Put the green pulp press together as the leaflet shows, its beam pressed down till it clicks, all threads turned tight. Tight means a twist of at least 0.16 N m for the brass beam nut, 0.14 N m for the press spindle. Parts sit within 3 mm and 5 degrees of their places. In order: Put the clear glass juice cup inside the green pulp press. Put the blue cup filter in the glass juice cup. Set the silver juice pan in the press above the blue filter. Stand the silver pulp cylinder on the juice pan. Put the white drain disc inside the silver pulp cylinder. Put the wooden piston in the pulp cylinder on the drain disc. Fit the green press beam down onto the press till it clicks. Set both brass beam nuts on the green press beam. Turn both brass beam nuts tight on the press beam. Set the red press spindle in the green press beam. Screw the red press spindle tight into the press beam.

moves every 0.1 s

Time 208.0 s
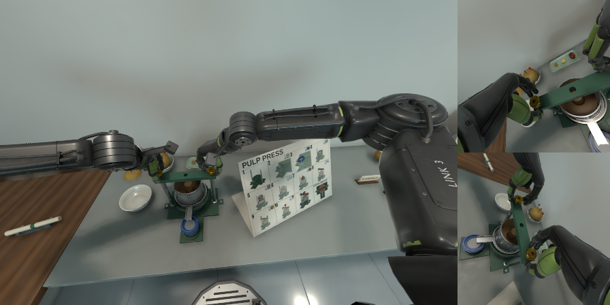C543 R485607334502600501417501555036t515521624i523572625m506572625r490541566l478539560e580545309 L441605330500600501526501403036t515478624i524428625m506428625r490460566l478461560e381543271

R500499499500464500500 L501498499500461501500
R500499499500463500500e495537506 L501499499500461501500e529494531
R500499499500462500500e489549506 L501500499499460500500
R502500499500460500500 L501500499499456500500e532493526
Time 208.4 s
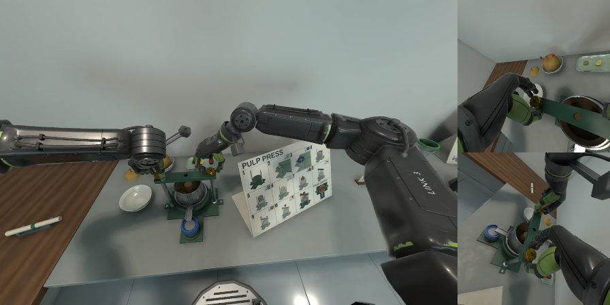C543 R485607334502600500400502497036t515521624i523572625m506572625r490541566l478539560e578560311 L441606330500600501580501440036t515478624i524428625m506428625r490460566l478461560e393541283

R501500499500459500500 L501499499499451500500e538483523
R500499499501458500500 L501498498500448500500e540478519
R500498498501461501500t500505500i500496500m500496500 L501497498501451501500t500496500i500505500m500504500e537478514
R500499498500476500500 L500498499500470501500
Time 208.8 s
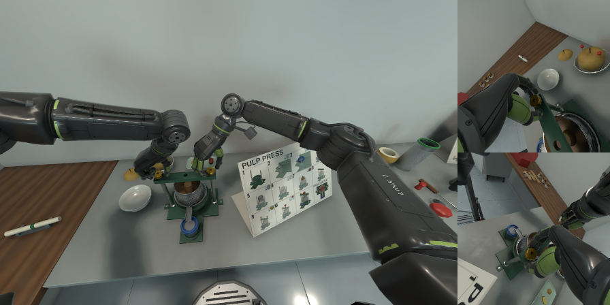C543 R485607333502600500420501440034t515522624i523571625m506571625r490541566l478539560e565565313 L441605329499600501599501511034t515478624i524429625m506429625r490460566l478461560e409532291

R500499499500492500500m500496500 L500499499500490500500t500496500i500505500m500504500
Rt500504500i500496500m500496500 Lt500496500i500506500m500504500
Rm500496500 L501499498m500504500
Rt500499500i500496500m500496500 Lt500501500i500501500m500505500
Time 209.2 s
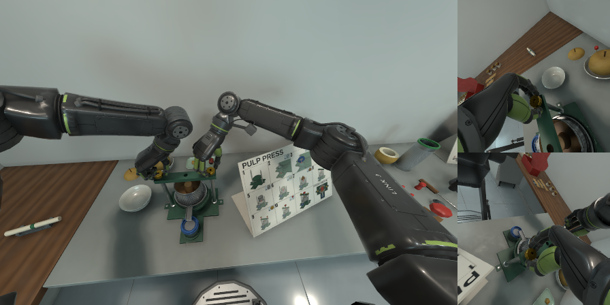C543 R485607333502600499425501434025t515526624i524567625m506566625r490541566l478539560e563565314 L441605329499600501598501520025t515474624i524434626m506433626r490460566l478461560e410531292

Ri500502500m500498500 Lt500497499i499503499m500501499
Rt501506499i500498500l501500499 Lt500491498i499506498m500503498r500500498l501499498
Rt501512498i499496499m500496498r500500497l501500497 Lt501485497i499508498m500505498r500500497
Rt501513497i499494499m500495498 Lt501488497i499507498l501500497
R501499498500502500500t501509498i499495499r500500497l501500497 L501499499500504500500r500500497l501500498e501497499
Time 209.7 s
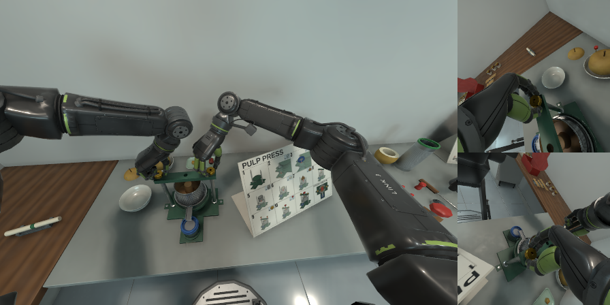C543 R485607333502600500425501434023t515528624i524567625m506565625r490541564l479539557e563565314 L441605329499600501598501519023t516472624i524435626m506434625r490460563l479460557e410531292

R501499498500517500500t501510498i499494499m500494498r500500497l501501497 L500499499500522500500t500490497i498508498r500500497l500500498e495493494
R501499499501533500500 L501499499500541500500m500505498l500500498
R502499499501540500500r500500497l500500498 L501499499500550500500t501489497i499507498r500500497l500500498
R501499499500542500500t501512497i499494498r500501497l500500498 L501499499500552499500t501488497i499508498m500505498l500499498e471497478
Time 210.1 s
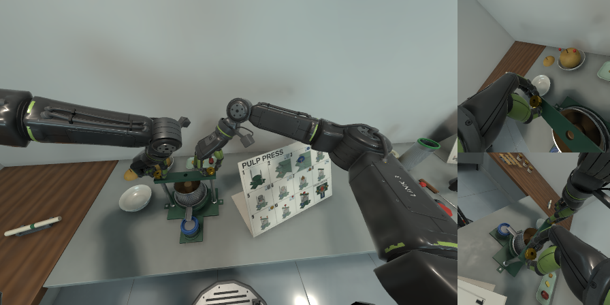C543 R485607334502600500403502477023t514528624i523566626m507565625r490540560l479539554e574564312 L441606329499600501591501459023t515472624i524435626m506434625r490460560l479460554e404529287

R501499499500542500500t502513497i499493498m499493498l500500498 L501499499500548499500r500499497l500499498
R501499499500541500500t502514496m499493497r500501497l500501498 L501499499501544500500l500499498
R501499499500540501500e509490497 L501499499501542500500r500499498l500499498
R501499499500540501500i499493498r500501498l500501499 L501499499500542500500e465518470
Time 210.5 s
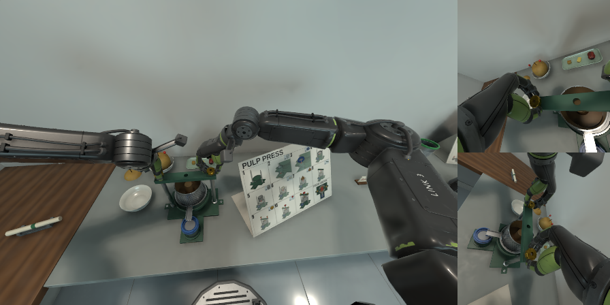C543 R485607334502600500405502530022t514528624i523566625m506565625r490541557l479540552e582558310 L441606330500600501552501415023t515472624i524435626m506434625r490459557l478459552e390530275

R501499500500541500500e494494502 L501499499500542500500
R501499499500544500500 L501499499500543500500r500498499
R501499500500546500500r499501499l500501499 L501499499500544500500
R501499500500543501500 L501499499500541500500
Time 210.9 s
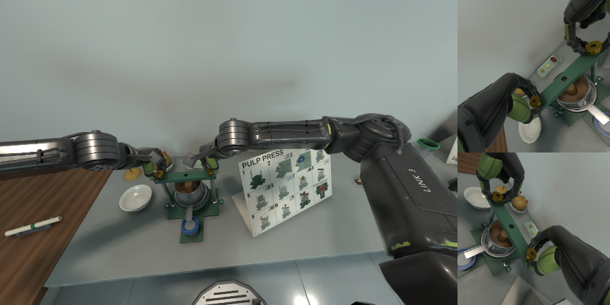C543 R485607334501600501449500586022t514528624i523566625m506564625r490543556l478541551e577556311 L441606330500600500482500402023t515473624i524435626m506434625r490457556l478459551e377538262

R501499500501539500500 L501499499500537500500
R501499500500537500500 L501499499500534500500
R501499500500537500500 L501499500500533500500e495514497
R501499500500537500500e464497503 L501499500501534500500e496522502
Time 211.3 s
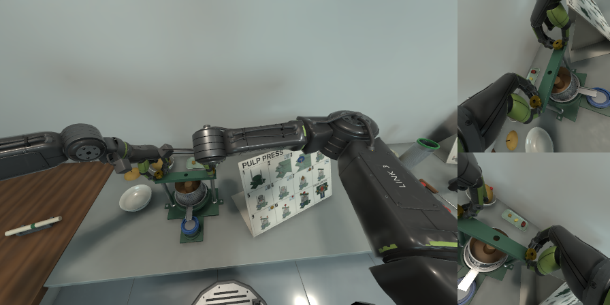C543 R485606334501600502503498600023t514527624i523565625m506564625r489543556l478542551e563556314 L441606330500600500436499423023t516473624i524436626m506435625r490457556l478459551e374542258

R500499500500537500500e463487501 L501499499501534499500e498526506
R500499500499540500500e460473497 L501499499500537500500e501527512
R501499500499547500500e455465493 L501499499500543500500e508526520
R501499500500552500500e454478491 L501499499500548500500t499487497
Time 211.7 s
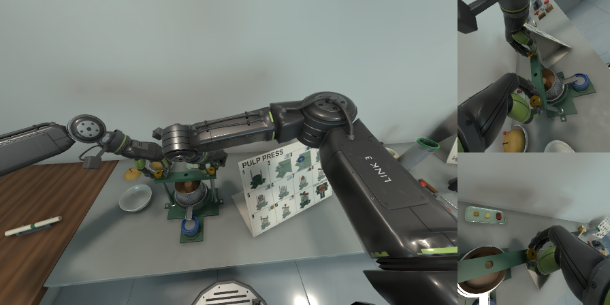C543 R485606334501600502563498578023t513527624i523565625m506564625r489543556l478542551e547546313 L441606329500600499404500473023t516473624i524435626m506435625r490457556l478459551e375553263

R501499500500555500500 L501499499500550500500
R501499500499557500500t504515496m500494498e462507493 L502499500500552500500
R501499500499558500500e464496489 L502499500501553500500
R501499500500551500500t503510498i500496499m500496499e470491488 L502499499501546500500t500492498i499505499m500503499
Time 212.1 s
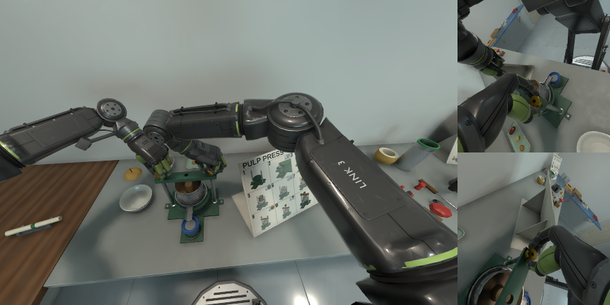C543 R486606334503600502599497515022t513527624i523565625m506564625r489543556l478542551e531545309 L441606329500600499409501540023t515473624i524435626m506434625r490457556l478459551e385556278

R501498500500529501500t501502500i500499500m500499500 L502499499500526500500t500498500i500501500m500501500
Rt500498500i500502500m500501500 L502499499500509501500t500501500i500498500m500498500
Rt501496500i500504500m500503499 Lt499503500i500496500m500496500
Rt501495500i500506500m500506499r500500501l500500501 Lt499505500i500492500m500494500r500500501l500500501
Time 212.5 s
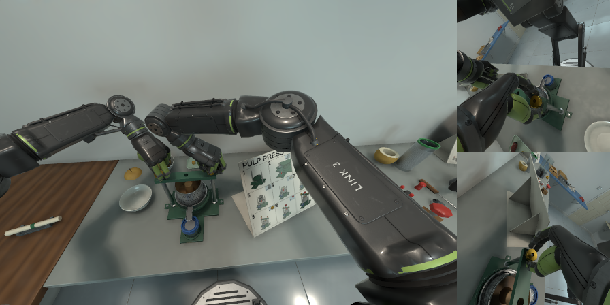C543 R486606334503600502599498489029t513524624i524568625m506567625r489543556l478542551e527544308 L441605329500600499421501561029t515476624i524432626m506431625r490457556l478459551e389556282

Rt502496500m500506500r500498504l500499504 L501499499t499505499i500494499r500500503
Rr500499504l501497504 Lt500503500r500501503l501502505
Ri500501500r500498506l501499504 Lt500501500r500502506l501501503
Rt501500500m501500500 Lr500501504l501503504
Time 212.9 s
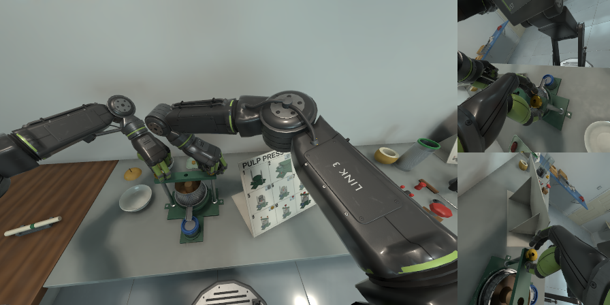C543 R486606334502600502599498489036t514521624i524572625m506572625r490541562l478540555e527543308 L441606329500600499421500561037t515480624i524427625m506428625r490459561l479460555e389556282

R501499498r500500504l500500502 Lt500499500r499500504l501502503
Rr500500502l500500502 Li500501500r500500502
Rr500500502 Lr500500502
Rr500500502l501500502 Lr500500502l500499501
R502499499500493500500 L501499499500493500500r500500502
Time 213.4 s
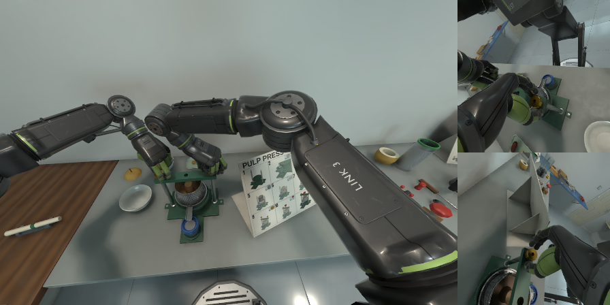C543 R485606334502600502599498489036t515521624i524572625m507572625r490540565l478540558e527543308 L441606329500600499421500561036t515479624i524428625m506428625r490459565l479462558e389556282

R502500499500471500500e512506506 L501499499500473500500r500501501l500499501
R501499498500452500500l500499501e524506509 L501499499500456500500r500501501
R501499498500444500500e531506510 L501498498501449500500l500500501
R501498498501444500500e535495507 L501498498501448500500
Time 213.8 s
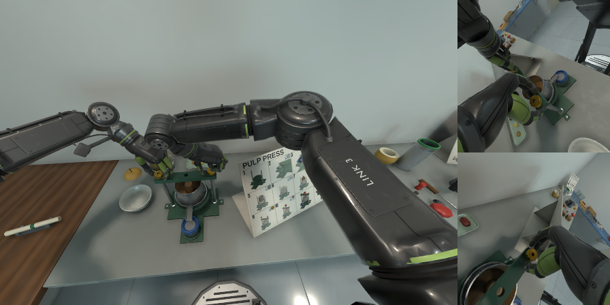C543 R485606334502600501592498539036t515521624i524572625m507572625r490540566l478539559e537545311 L441606329500600499402500519036t515479624i524428625m506428625r490460566l479461559e380556270

R502499499500447500500e534485503 L501498499500451500500
R502499499500451500500 L502499500500455500500
R501499499500455500500 L502499500500459500500e491490480
R501499499500458500500 L502499499500462500500
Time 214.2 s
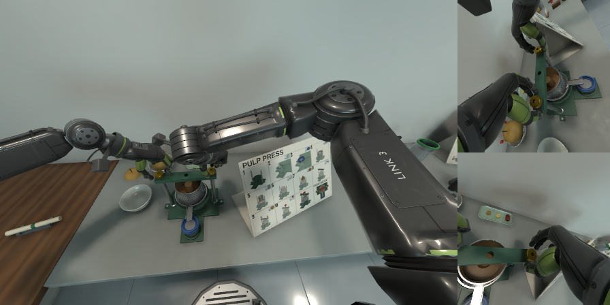C543 R485606334501600502530498595036t515521624i524572625m507572625r490540566l478539560e552540312 L441606330500600500418499443036t515479624i524428625m506428625r490460566l479461560e373552259

R501499499500460500500 L501498499500463500500
R502499499500460500500 L501499498500463500500
R502500499499459500500 L501499499500463500500e503489504
R501500499499459500500 L502498500501462500500
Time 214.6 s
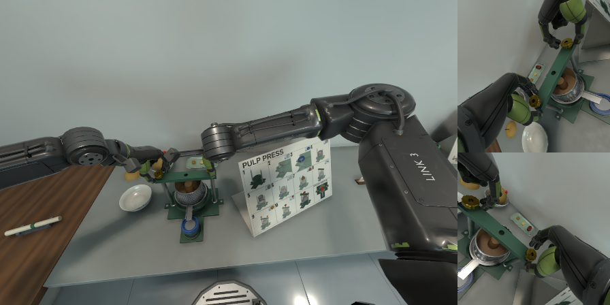C543 R485606334501600501468499595036t515521624i524572625m507572625r490540566l478539560e569542311 L441606329500600500460500408036t515479624i524428625m506428625r490460566l479461560e373548258

R501499499500458501500e531506494 L501498500501460500500
R501499499500458501500 L501499500500458500500
R501498499500460501500 L501499500500459500500
R501499499500462500500 L501499500500462500500e522490531
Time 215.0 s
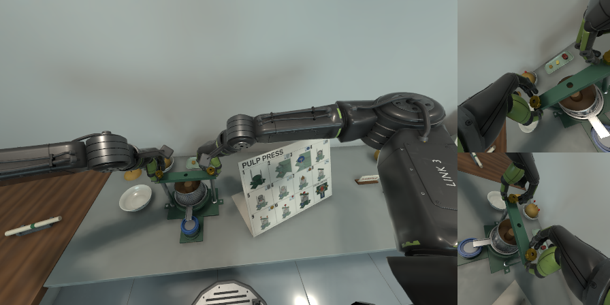C543 R485607334501600501419501558036t515521624i524572625m507572625r490540566l478539560e580545309 L441606330500600501520501402036t515479624i524428625m506428625r490460566l479461560e379546268

R501499500500464500500 L501499499500463500500
R501499500500464501500 L501498499500462501500
R501499499500463500500e494538506 L501499499499462500500
R501499499500461500500e486542507 L501500499499461500500
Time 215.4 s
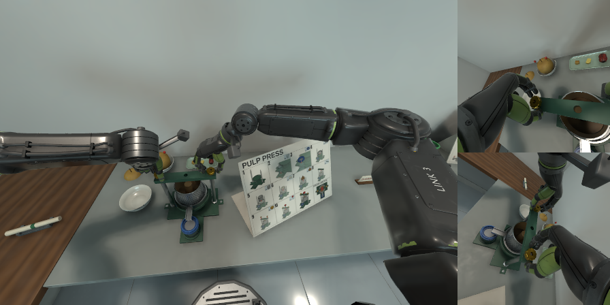C543 R485607334502600500401502514036t515521624i524572625m507572625r490540566l478539560e580555310 L441605330500600502564502423036t515479624i524428625m506428625r490460566l479461560e389543281

R501500499500460500500 L501500499499456500500e536487527
R500499499501458500500 L501499498499450500500e542471523
R500499498501457500500 L501498498500448501500e543471519
R500499498500461500500t500505500i500495500m500495500 L501498499501451501500t501495500i500503500m500505500e533484514
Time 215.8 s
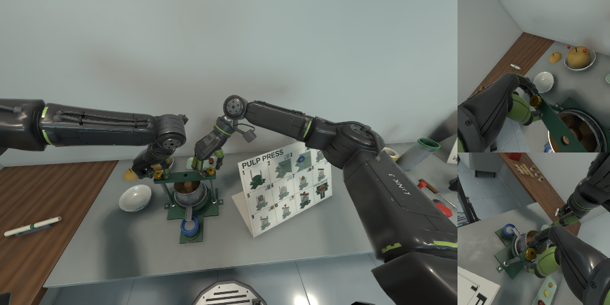C543 R485607333502600500411502454036t515521624i524572625m507572625r490540566l478539560e568563313 L441606329499600500598501482036t514479624i524428625m506428625r490460566l479461560e405534290

R500499498500476500500 L501498499500469500500
R500499499500491500500i500495500m500495500 Li500503500m500505500
Rt500504500i500495500m500495500 L500499498500499500500t500496500i500503500m500505500
Rt500501500i500495500m500495500 Li500503500m500505500
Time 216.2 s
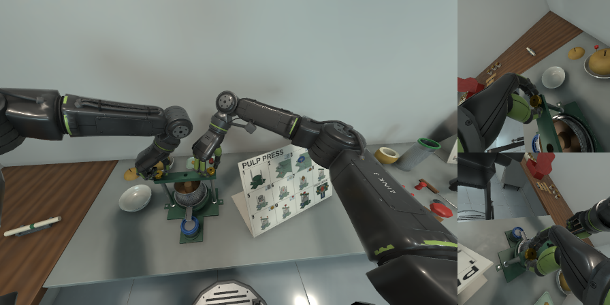C543 R485607333502600499429501430027t515525624i524567625m507567625r490540566l478539560e562563314 L441605329499600500598501520027t515474624i524431625m506433625r490460566l479461560e410532292

Ri500499500m499500500 Lt500501500i500503501m501500500
Rt501510497i499496498m499497498r500500499l501501499 Lt500499500i500499501m500501500
Rt502520494i499492497m499492496r500500497l501501497 Lt500490498i499503499m500505498r500500499l500500499
Rt503526491i498488496m500489495 Lt501481494i499508497m499510496r500500497l501500497
